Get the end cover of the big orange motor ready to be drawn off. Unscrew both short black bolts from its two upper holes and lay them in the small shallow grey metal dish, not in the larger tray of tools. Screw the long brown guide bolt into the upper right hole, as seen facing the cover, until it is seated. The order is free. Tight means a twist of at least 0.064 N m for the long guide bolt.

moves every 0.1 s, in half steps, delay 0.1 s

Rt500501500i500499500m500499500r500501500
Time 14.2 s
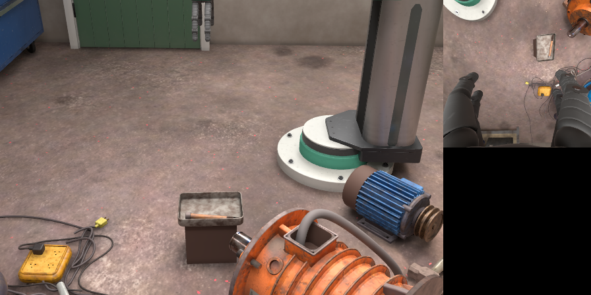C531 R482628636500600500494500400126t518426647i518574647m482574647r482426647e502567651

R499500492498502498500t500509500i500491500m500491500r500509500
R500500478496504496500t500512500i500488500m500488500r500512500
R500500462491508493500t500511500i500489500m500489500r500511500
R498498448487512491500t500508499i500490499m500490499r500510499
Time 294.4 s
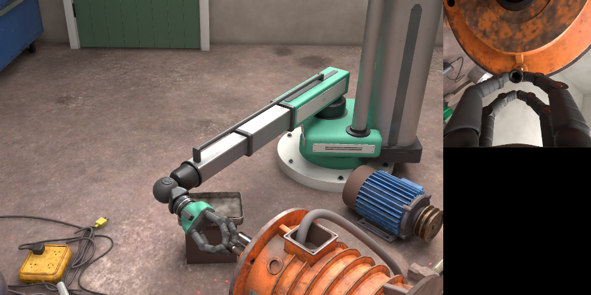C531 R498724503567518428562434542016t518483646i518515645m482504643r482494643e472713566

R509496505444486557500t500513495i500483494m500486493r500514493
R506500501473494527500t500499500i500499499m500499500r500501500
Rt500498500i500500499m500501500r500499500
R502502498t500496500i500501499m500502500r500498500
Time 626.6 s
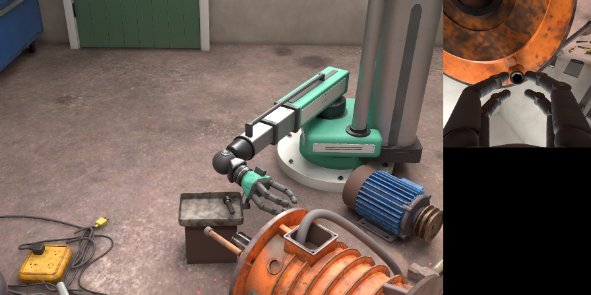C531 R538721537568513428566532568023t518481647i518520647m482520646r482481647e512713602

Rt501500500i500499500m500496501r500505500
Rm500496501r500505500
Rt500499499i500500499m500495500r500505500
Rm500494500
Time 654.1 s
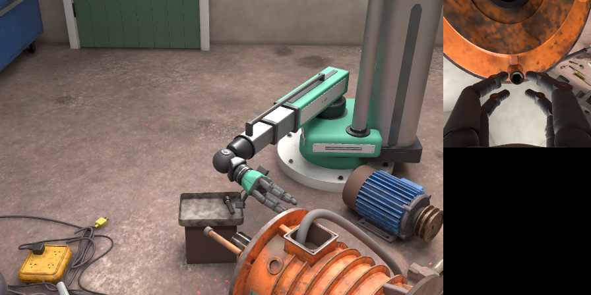C531 R538722539568514428556554563028t519478647i518522647m482522647r482478647e512713603

R498498498515502486500t500506500i500495500m500495500r500505500
Rt500501500i500495500m500495500r500506500
Ri500499500m500495500r500505500
Rt500500499m500495500r500506500
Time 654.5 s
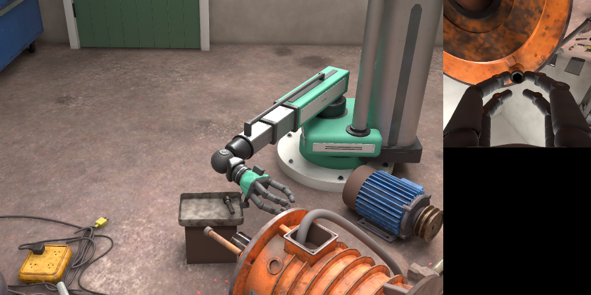C531 R537721538568514428566530568021t519482647i518519647m482517647r482483647e511713603

Rm500495500r500505500
Rt500511496i500485495m500488495r500512495
Rt500520492i500472488m500477488r500523487
Rt500526487i500464480m500470480r500530480
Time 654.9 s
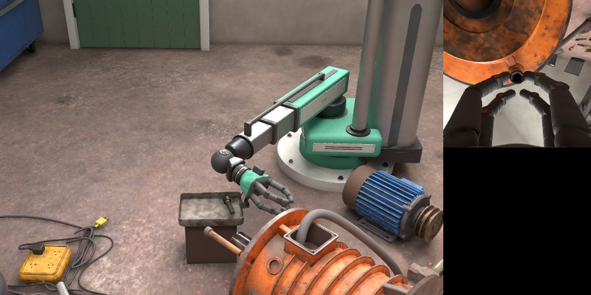C531 R538721538568514428566531568020t518482647i518518647m482510646r482491646e511713603

R502502502494500505500m500475484r500525483
R505504506471494531500t500525488i500464480r500525484
R509506509447488562500
R509510509436484576500
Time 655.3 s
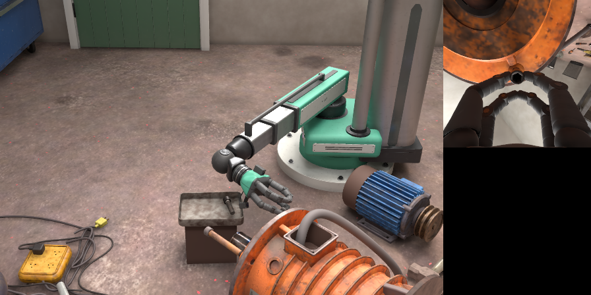C531 R538721539568513428562543566016t519485646i518516646m482505643r482495643e511713603

R509514509434482578500
R507516507434482580500
R505518506434480580500
R500520504434478580500
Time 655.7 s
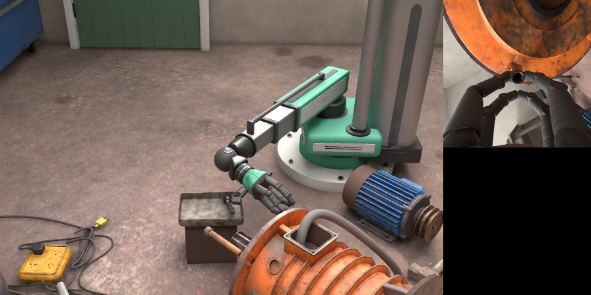C531 R539723541567518428514592536016t519485646i518517647m482505643r482495643e513713605

R498520500436476580500t499523489i500462478
R496520498436476580500
R492518497437476582500
R489516493436476580500
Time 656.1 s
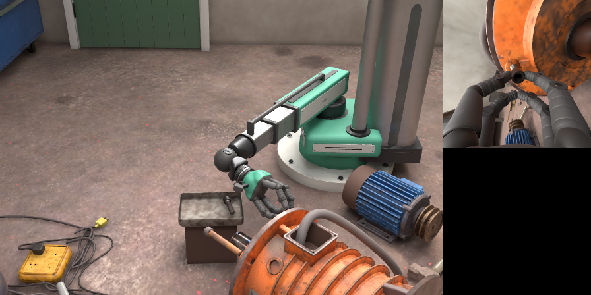C531 R539727541567522429456589486016t519486645i518518648m482505643r482495643e513713605

R489514491436474578500
R487512489434474576500
R487508487434472574500
R486504485434472572500
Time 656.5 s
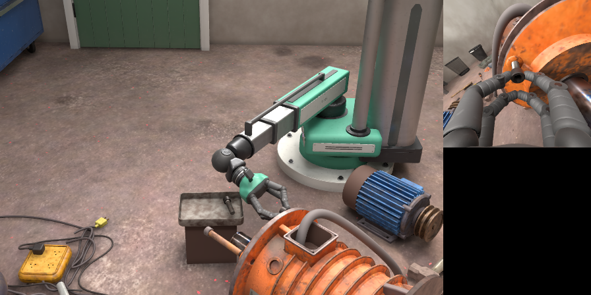C531 R537729540566526430425532442016t519485646i518517647m482505643r482495643e511713603

R489502487435474568500t499518492i501471485m500481489r500519489
R493502491460484543500t500507497i500490497m500493497r500507497
R498502496486494516500t500500499i500502501m500501500r500499500
Rt500500499i500504501m500502500r500498500
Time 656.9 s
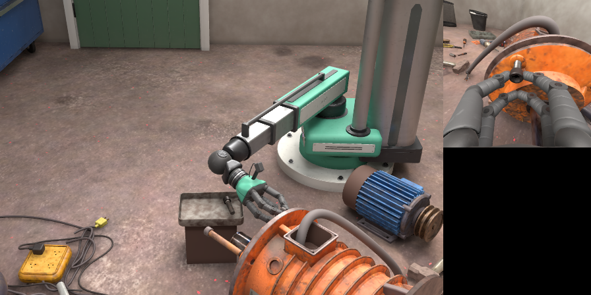C531 R534729538566527430436472429016t520483647i518515646m482506643r482495643e509713601

Rt499499499i500505501m500503500r500497500
Rt499498500i500505501m500503500r500497500
Rt499495500i500505500m500510502r500489502
Rt499494500i500502499m500511502r500488502
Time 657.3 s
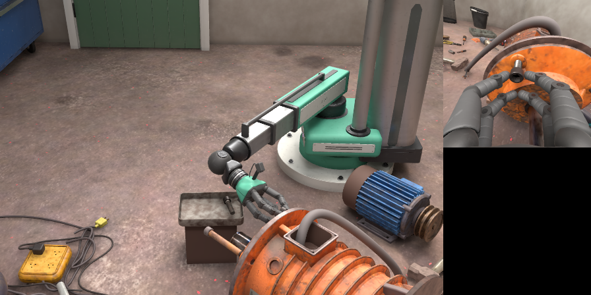C531 R534730538566527430437470429023t519481646i518520647m482509644r482492643e509713601

Rt499496500i500501499m500510502r500489502
Rt500500501m500507502
Rt500502500m500504501r500496501
Rt500502500
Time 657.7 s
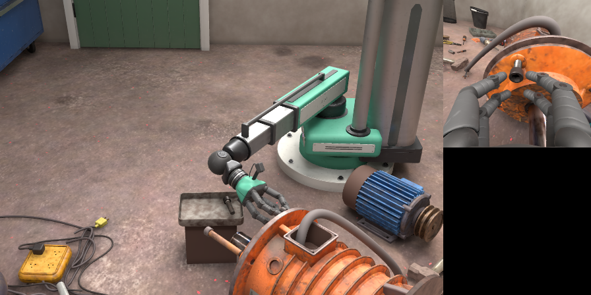C531 R534730538566527430437470429031t518476646i518522646m482520646r482480646e509713601

hold
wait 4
R507502505529512469500
R511502511558524439500
R513500511569528430500
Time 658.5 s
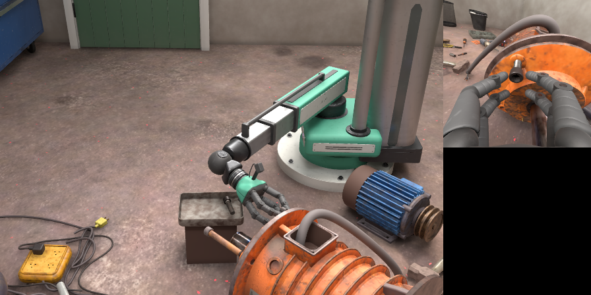C531 R535730538566527430432483429029t518478646i518523646m482522646r482478646e509713601

R511496511568528428500
R511494509566528426500
R511492507566528424500
R511490505564526424500
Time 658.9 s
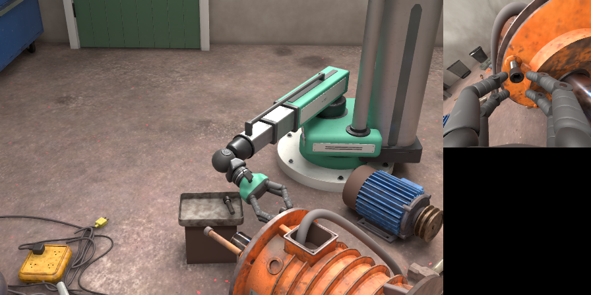C531 R537729541566526430430554454029t518478646i518523646m482522646r482478646e512713604

R508488503564524424500
R506486501564524422500
R506486499564522422500
R502486498564520422500
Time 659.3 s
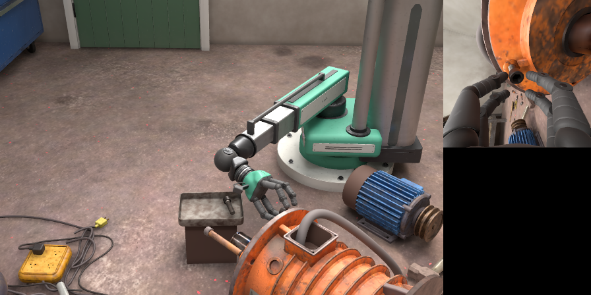C531 R539726541567522429472596503029t518478646i518523646m482522646r482478646e513713605

R500486496564520422500
R497486494566518422500
R493488493566516422500
R491490491566516422500
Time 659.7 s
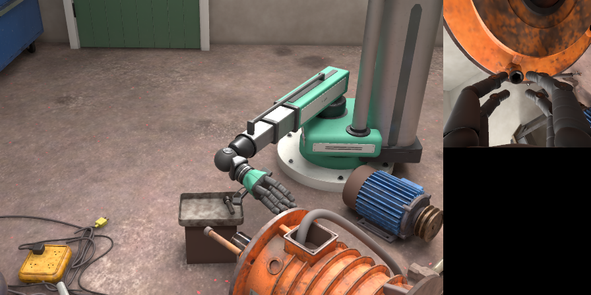C531 R539723540567517428532582548029t518478646i518523646m482522646r482478646e513713605

R491492491562514429500t500504500i500496500m500496500r500503500
R493496493539508455500t500505500i500495500r500504500
Rm500496500
R500500500502500498500t500505500i500495500m500496500r500504500
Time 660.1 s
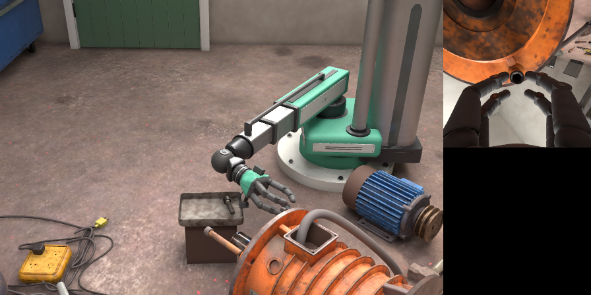C531 R537721539568514428566532568024t518481646i518520646m482520646r482480646e511713603

Rt501500500i500501500m500496500r500504500
Rt500499500i500501500m500496500r500504500
Rm500496500r500504500
Rm500496500r500504500
Rt500501500m500496500r500504500
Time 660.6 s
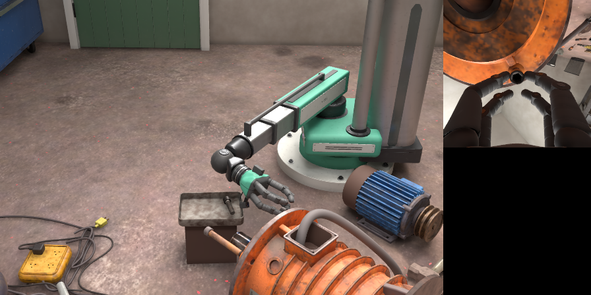C531 R537721539568514428566530568023t519481647i518520647m482514646r482486646e511713603

Rt500506498i500491498m500493498r500506498
Rt500516494i500478491m500481491r500519491
Rt500524489i500467483m500471483r500529483
R502502502494500505500t500525488i500466481m500474483r500527483
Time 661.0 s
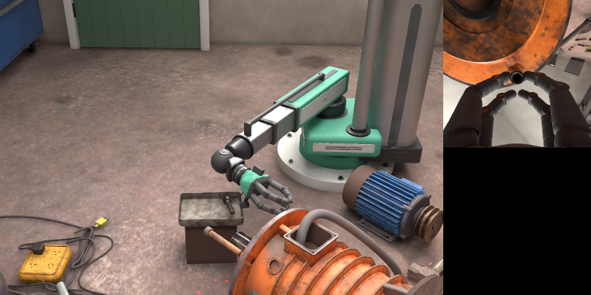C531 R538721539568514428566531568018t518483646i518517646m482506644r482493644e511713603

R505504506471494531500i500465481m500474483
R509506509447488562500
R509510509436484576500
R507514509434482580500
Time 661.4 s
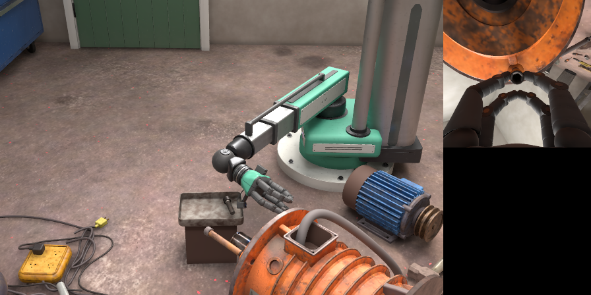C531 R538722539567514428553558561016t519484646i518517646m482505643r482495643e512713604

R505516508434482580500
R503518506434480580500
R500518504436478580500
R498520502436478580500
